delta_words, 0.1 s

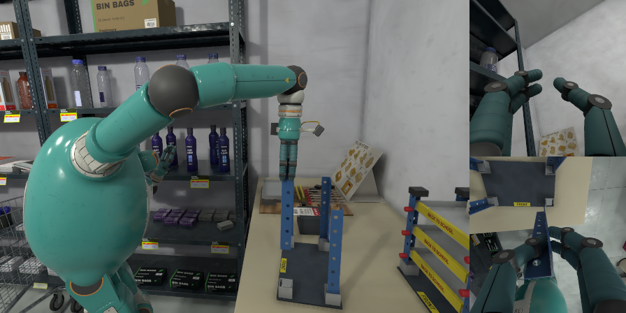R 128 193 650, -5 100 -3, -17 -4 -99, 0, tips 0 -6 144, 12 7 146, -12 7 146. L -302 218 1219, 56 -83 -4, 33 27 -90, 15, tips 0 17 145, 12 -15 146, -12 -15 146. Base. Camera 539, -1 21 98, 100 3 0

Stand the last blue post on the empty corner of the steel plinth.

R right 5 down 44 near 2 cw 4 open 1t500522486i500481490m500480490 L left 1 near 1 tipaway 0 open 1t500500500i500500500m500500500 B500500500
